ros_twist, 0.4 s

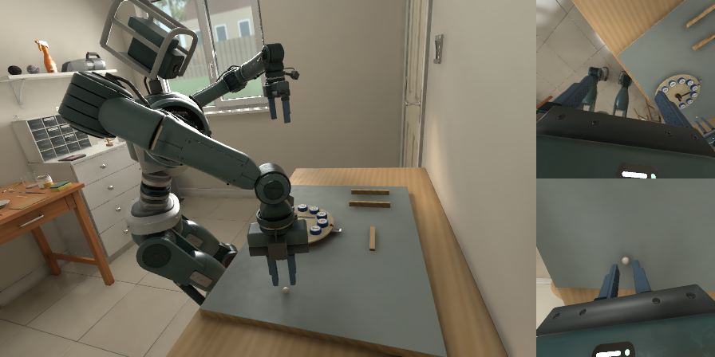R 177 -574 58, 0 0 -100, 91 -42 0, 24. L 410 -76 291, 0 0 -100, 0 -100 0, 110. Base. Camera 30 -1015 453, 29 89 -36, 93 -35 -13

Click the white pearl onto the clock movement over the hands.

right_twist: {linear: {x: 0.000, y: 0.002, z: -0.029}, angular: {x: 0.00, y: 0.00, z: 0.00}}
right_gripper: {position: 0.024}
left_twist: {linear: {x: 0.000, y: 0.000, z: 0.000}, angular: {x: 0.00, y: 0.00, z: 0.00}}
left_gripper: {position: 0.110}
cmd_vel: {linear: {x: 0.000, y: 0.000}, angular: {z: 0.000}}
